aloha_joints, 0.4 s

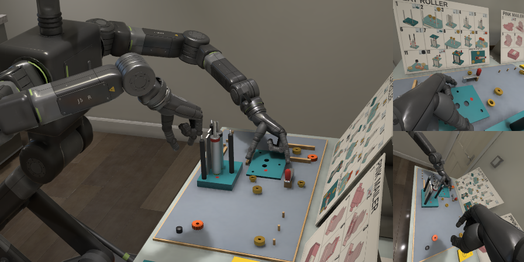R joints 119 63 -101 104 110 -61 -11, 482 -238 245, 0 0 -100, 64 76 0, 11, tips 15 28 124, 15 66 125, 7 43 74, -10 40 66, -21 40 59. L joints 74 42 -87 85 71 -26 62, 605 97 36, 0 -65 -76, -100 0 0, 69, tips 15 11 124, 15 -104 124, 6 -43 74, -10 -40 66, -21 -39 60. Torso joints 250. Base. Camera 895 -1253 821, -31 84 -45, 94 32 -6
[1.300, 0.734, -1.520, 1.484, 1.234, -0.447, 1.074, 0.72, 0.015, 0.011, 0.124, 0.015, -0.104, 0.124, 0.006, -0.043, 0.074, -0.010, -0.040, 0.066, -0.021, -0.039, 0.060, 2.085, 1.104, -1.770, 1.812, 1.920, -1.070, -0.187, 0.12, 0.015, 0.028, 0.124, 0.015, 0.066, 0.125, 0.007, 0.043, 0.074, -0.010, 0.040, 0.066, -0.021, 0.040, 0.059, 0.250, 0.000, 0.000, 0.000]

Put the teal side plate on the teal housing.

[1.289, 0.730, -1.521, 1.476, 1.229, -0.437, 1.071, 0.72, 0.015, 0.011, 0.124, 0.015, -0.104, 0.124, 0.006, -0.043, 0.073, -0.010, -0.040, 0.066, -0.021, -0.039, 0.060, 2.084, 1.104, -1.770, 1.811, 1.921, -1.070, -0.187, 0.12, 0.015, 0.028, 0.124, 0.015, 0.066, 0.125, 0.007, 0.043, 0.074, -0.010, 0.040, 0.066, -0.021, 0.039, 0.059, 0.250, 0.000, 0.000, 0.000]
